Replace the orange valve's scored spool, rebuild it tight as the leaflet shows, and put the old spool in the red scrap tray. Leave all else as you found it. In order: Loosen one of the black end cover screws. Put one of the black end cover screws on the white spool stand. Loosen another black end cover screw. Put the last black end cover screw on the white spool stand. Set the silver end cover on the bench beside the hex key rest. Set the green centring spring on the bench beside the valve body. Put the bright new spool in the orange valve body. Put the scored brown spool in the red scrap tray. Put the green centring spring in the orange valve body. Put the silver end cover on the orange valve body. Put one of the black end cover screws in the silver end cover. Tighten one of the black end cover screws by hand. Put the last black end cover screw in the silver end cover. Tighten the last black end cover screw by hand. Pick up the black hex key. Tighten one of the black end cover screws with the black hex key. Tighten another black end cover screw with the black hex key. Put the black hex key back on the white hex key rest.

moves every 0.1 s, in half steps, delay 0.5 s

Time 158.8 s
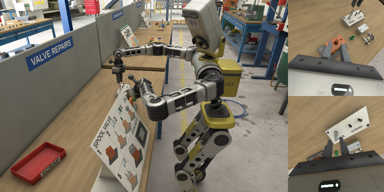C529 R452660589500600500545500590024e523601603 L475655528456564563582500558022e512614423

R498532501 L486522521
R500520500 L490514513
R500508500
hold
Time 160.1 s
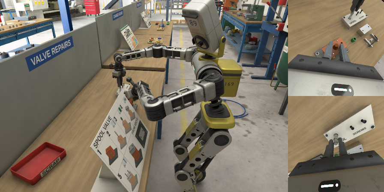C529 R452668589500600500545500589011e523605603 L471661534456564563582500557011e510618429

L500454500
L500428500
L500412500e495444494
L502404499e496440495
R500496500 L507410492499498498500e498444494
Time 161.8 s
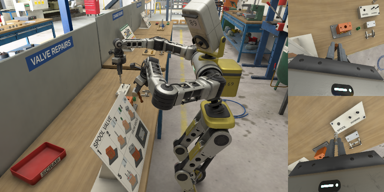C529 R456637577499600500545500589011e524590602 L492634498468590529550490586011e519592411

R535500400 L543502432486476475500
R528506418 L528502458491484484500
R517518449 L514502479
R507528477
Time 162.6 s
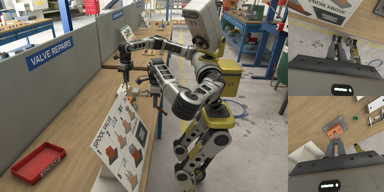C529 R471636534500600501545500589011e518587588 L512636463499600500510500600011e535592396

R501506502
R501510502
R501514502
R501516502
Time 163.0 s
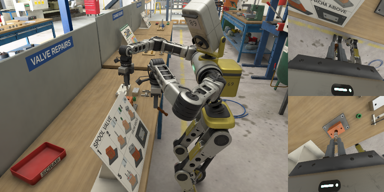C529 R471639533500600500545500589011e518588588 L512636463499600500510500600011e535592396

R500534500
R500554500
R500564500
R500562500
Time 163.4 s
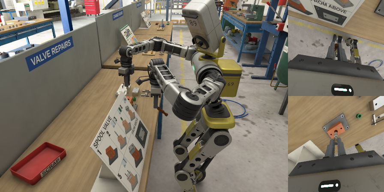C529 R471641533500600500545500589011e518589588 L512636463499600500510500600011e535592396

R502556499
R502548499
R500534500
R500520500
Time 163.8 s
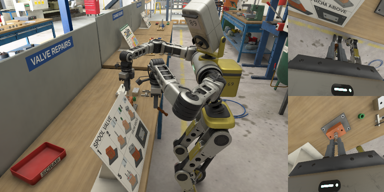C529 R471651533500600500545500589011e518594589 L512636463499600500510500600011e535592396

R500508500
R500502500
hold
hold
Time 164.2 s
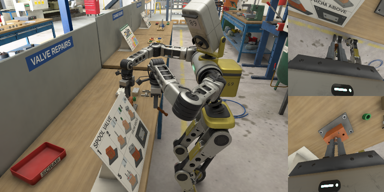C529 R472661533500600500545500589011e517599589 L512636463499600500510500600011e535592396

R500502500500500500511
hold
R500502500
hold
R500488500
R500466500
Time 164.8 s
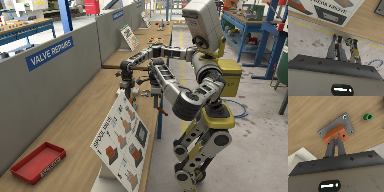C529 R472662533500600500545500589013e517600589 L513636463499600500510500600011e535592396

R502444509500498500514
R505434524500494500500
R512446549500488500500
R518474579500480500500e531482570
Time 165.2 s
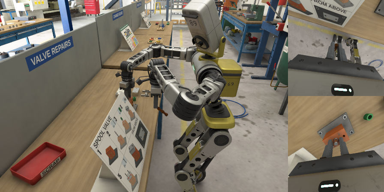C529 R472662533500600500545500589022e517600589 L512636463499600500510500600011e535592396

R522502601499474498500e542494584
R524522610499470498500 L501500502499500498500
R522546599502474499500
R518570577502480499500
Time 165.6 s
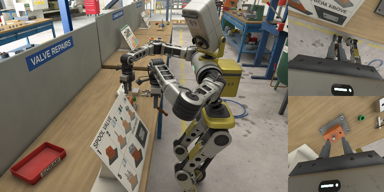C529 R473650539499600500541500591036e519594594 L512636463499600500510500600011e535592396

R512586549500486500500 L499500498
R505590524
R502580509500498500500
R500560503
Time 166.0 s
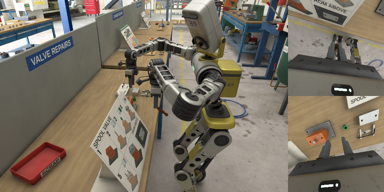C529 R478654561500600500522500598036e529595612 L513636464500600500510500600011e535593396

R500536500
R500514500
hold
hold
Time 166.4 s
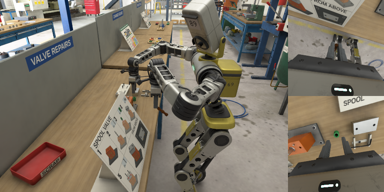C529 R480672567500600499515501599036e532604616 L512636463500600500510500600011e535593396

R500504500502500499496
R500512500
R500526500
R501536502
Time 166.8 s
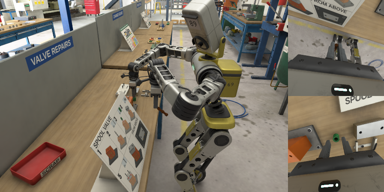C529 R480677568500600500515500599036e532606615 L513636463500600500510500600011e535593396

R500532500
R500520500
R500508500
hold
hold
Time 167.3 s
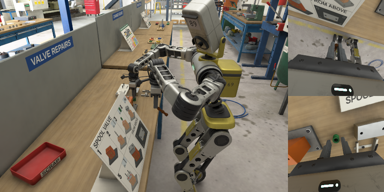C529 R480681568500600500515500599032e531608614 L513636463500600500510500600011e535593396

R500500500500500500476
hold
hold
hold
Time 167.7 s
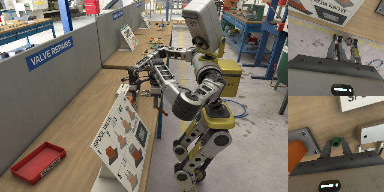C529 R480685568500600500515500599032e531610614 L513636463500600500510500600011e535593396

hold
hold
R500480500
R500456500
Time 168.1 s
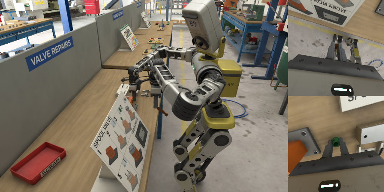C529 R480685568500600500515500599022e531610614 L512636463500600500510500600011e535593396

R500426500
R499402498e505450506 Le498500501
R497388490
R495390474
R488414441
R480440415
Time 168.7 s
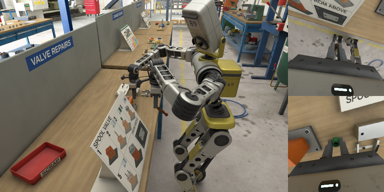C529 R480676568500600500515500599022e532606615 L512636463500600500510500600011e535593396

R476470395
R476490393
R478504406
R484512427
